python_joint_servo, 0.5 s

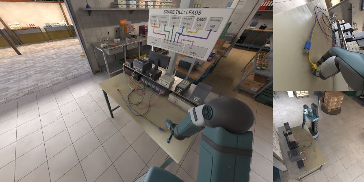R joints -24 34 137 -35 -40, 480 172 15, 37 -26 -89, 58 82 0, 3, tips 15 33 124, 16 58 126, 6 45 63. Torso joints 657. Base. Head 32 42. Camera 10 217 766, 63 40 -67, 54 -84 0
arm.servo_j([-0.412, 0.590, 2.385, -0.610, -0.705])
arm.gripper.move(0.003)
arm.move_thumb(0.015, 0.033, 0.124)
arm.move_index(0.016, 0.058, 0.126)
arm.move_middle(0.006, 0.045, 0.063)
torso.move(0.657)
base.move(0.000, 0.000, 0.000)
head.move(0.565, 0.734)

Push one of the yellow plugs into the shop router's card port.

arm.servo_j([-0.441, 0.678, 2.429, -0.898, -0.984])
arm.gripper.move(0.000)
arm.move_thumb(0.016, 0.046, 0.120)
arm.move_index(0.018, 0.047, 0.122)
arm.move_middle(0.006, 0.045, 0.062)
